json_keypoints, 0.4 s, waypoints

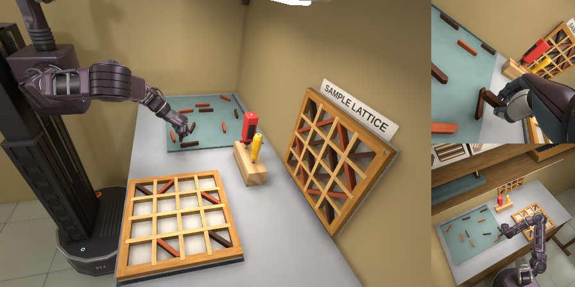R 484 -146 92, 10 -1 -99, 95 -29 10, 8, tips 13 29 104, 20 49 105, 5 50 105, -8 35 48, -18 34 44. Base. Camera 440 -889 614, 19 77 -61, 98 -21 5
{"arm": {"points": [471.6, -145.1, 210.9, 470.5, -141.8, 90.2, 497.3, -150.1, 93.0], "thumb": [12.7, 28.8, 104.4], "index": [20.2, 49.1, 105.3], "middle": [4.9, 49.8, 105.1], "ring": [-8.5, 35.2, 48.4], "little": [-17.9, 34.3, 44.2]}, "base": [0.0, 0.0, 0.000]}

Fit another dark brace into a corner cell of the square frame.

{"arm": {"points": [436.5, -308.9, 209.5, 445.8, -309.6, 89.5, 463.3, -318.8, 92.6], "thumb": [13.6, 36.6, 102.0], "index": [19.5, 45.4, 104.3], "middle": [5.4, 45.9, 103.5], "ring": [-8.8, 34.7, 48.9], "little": [-17.5, 34.3, 44.3]}}
